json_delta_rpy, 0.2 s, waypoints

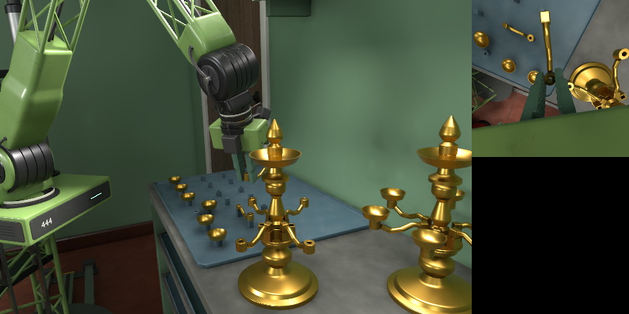R 751 -55 918, 6 26 -96, 98 -22 0, 17. Base. Camera 956 -774 1170, -30 92 -25, 95 30 -5

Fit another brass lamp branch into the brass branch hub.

{"arm": {"position": {"x": -11.3, "y": -51.3, "z": 15.8}, "rotation": {"roll": 0.0, "pitch": 0.0, "yaw": -21.3}, "grip": 0.07}, "base": {"forward": -0.1, "left": 0.0, "turn_left": 0.0}}
